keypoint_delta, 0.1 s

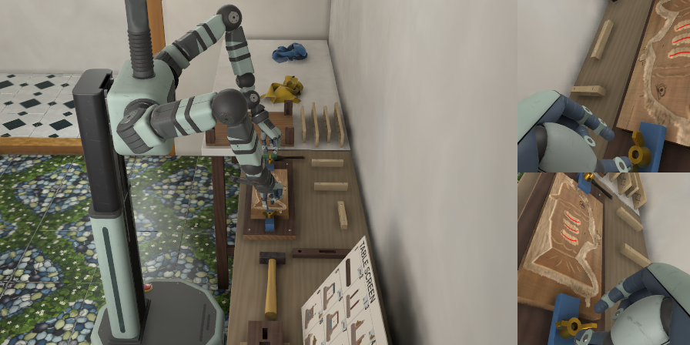R 33 1114 1530, -1 100 0, 53 1 85, 12, tips 13 22 105, 13 56 105, 5 36 62, -8 34 56. L 42 1114 1861, 0 100 -1, -82 1 57, 11, tips 13 -22 104, 13 -57 105, 5 -36 62, -8 -34 55. Base. Camera 1217, 0 54 84, 100 0 0

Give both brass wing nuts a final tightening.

R501504499498501496502501504t500500500i500501500m500500500r500500500 L499504501496499502503499497t500500500i500500500m500500500r500500500 B500500500
